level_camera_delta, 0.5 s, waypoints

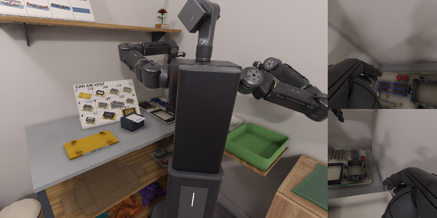R 454 254 961, -52 85 -7, -10 2 99, 81, tips 13 -10 103, 18 89 104, 3 90 105, -11 90 102, -24 88 86. L 77 229 1215, 0 100 0, -8 0 -100, 81, tips 13 10 103, 18 -89 104, 3 -90 105, -11 -90 102, -24 -88 86. Base. Camera 578, 1 40 92, 100 -4 0

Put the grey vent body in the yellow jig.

R499499498500500500500t500500500i500500500r500500500 L499500498500500500500 B511497480
